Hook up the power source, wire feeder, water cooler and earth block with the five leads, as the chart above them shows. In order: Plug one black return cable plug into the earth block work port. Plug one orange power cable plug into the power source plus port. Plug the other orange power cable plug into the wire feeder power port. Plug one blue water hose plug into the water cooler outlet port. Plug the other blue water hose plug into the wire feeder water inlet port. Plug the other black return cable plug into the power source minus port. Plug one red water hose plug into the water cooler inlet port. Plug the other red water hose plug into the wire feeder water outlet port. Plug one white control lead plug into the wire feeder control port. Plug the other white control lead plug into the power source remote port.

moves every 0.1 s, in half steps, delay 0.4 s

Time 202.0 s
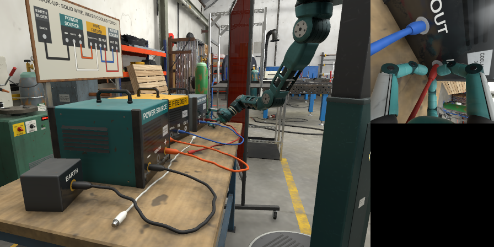C513 R536571610415534541513438578022t500481636i517510635m483510636e610530540

Rt500505500i496498500m504497500
Rt500505500i501500500m505497500
Rt500502499m500500499
Rt500506494i488493491m511494491
Rt500512489i480488484m518489483
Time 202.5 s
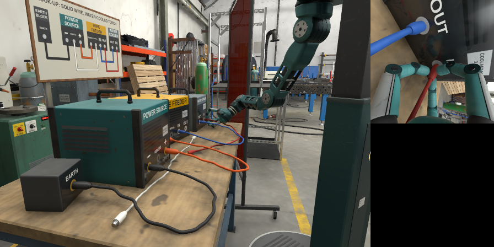C513 R536571610415534541513438578016t500485637i515509637m486508637e610530540

Rt500511491m518490485
Rt500512490i479488483m519489483
Rt500514489i477487480m521488481
Rt500516487i475486477m523487478
Rt500518485i473485474m525486475
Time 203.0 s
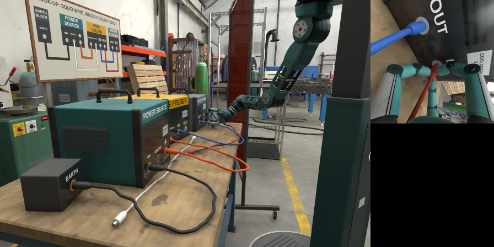C513 R536571610415534541513438578012t500488635i515509636m488507636e610530540

hold
R498504502498500500500
R493504504
R487502505
R481500506
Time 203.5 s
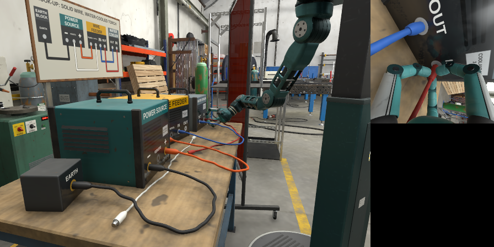C513 R536571610415533541513438578012t500488635i515508636m488507636e610530540

R477500509
R474500510
R472500512
R472502512
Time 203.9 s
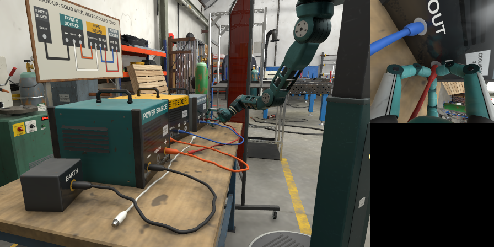C513 R536571610415533540513439578012t500488635i514508636m488507635e610529540

R477500509
R479500509
R487502507
R497504503
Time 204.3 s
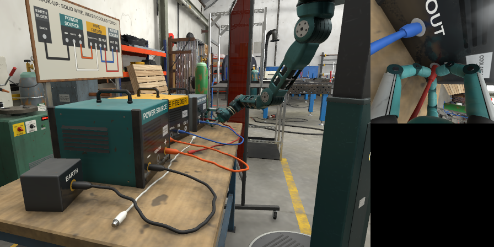C513 R534571611415533540513439578012t500488634i514508635m488507635e609528542

R497504503
hold
hold
R498502500
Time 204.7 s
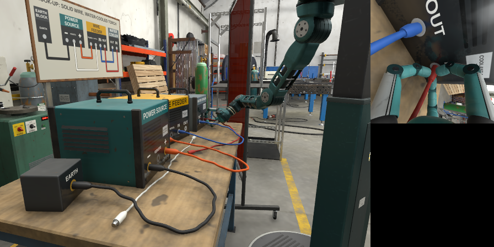C513 R534571611415533540513439578012t500488635i514508635m488507635e609528542

R502500500
R500500500
R496500501t500514489i479488482m520488482
Rt500505497i492495495m508495495
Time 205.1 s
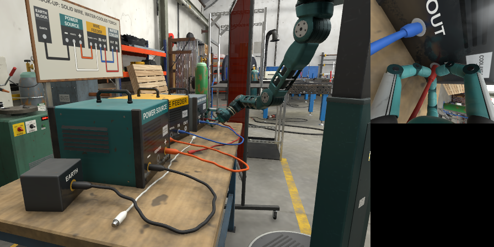C513 R534571611415533540513439578012t500488635i514508635m488507635e609529541

Rt500499500i500500501m501500500
Ri501501500m499500500
Rt500498500i502501500m499501500
Rt500498500i503501500m498501500
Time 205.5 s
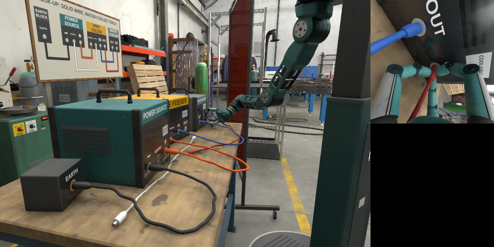C513 R534571611415533540513439578012t500488635i514508636m488507636e609529541

Rt500493500i505503500m495503500
R498498500t500490501i505503500m492505500
Ri503502500m494504500
Rt500496500m497502500
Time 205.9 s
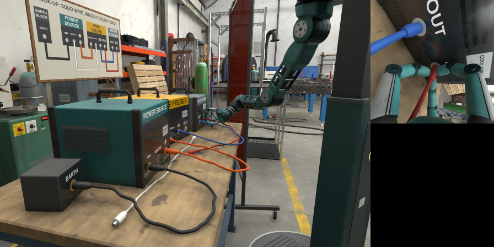C513 R534571611415533540513439578015t500486635i515509636m487508636e609529541

hold
Rt500501500
hold
hold
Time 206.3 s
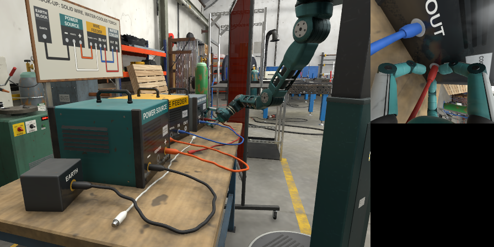C513 R534571611415533540513439578030t500476636i520512636m480512636e609529541

R505492497t500501500i499499500m501499500
R511484494t500505497i493496496m507496496
R522470487t500501499i498499499m502499499
R535458480t500506497i493496496m507496496
R550454475t500499502i502501502m498501502
R559460473t500501500i497498499m503498499
R564474476t500497502i504502503m497502503
